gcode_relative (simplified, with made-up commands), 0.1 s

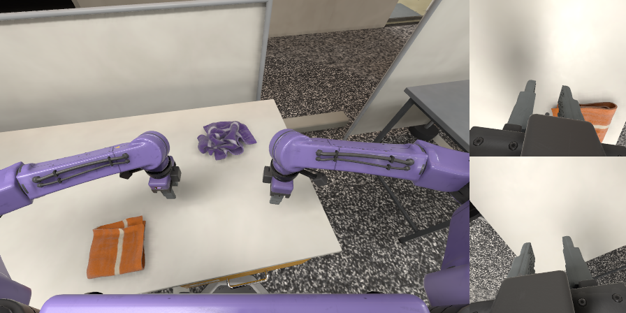R 386 -119 971, 0 0 -100, 99 -15 0, 41. L 418 201 930, 0 0 -100, -100 0 0, 34. Base. Head 0 54. Camera 125 1 1522, 58 0 -81, 0 -100 0

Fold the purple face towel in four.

M100 (base) 3.1 0.0 1.1
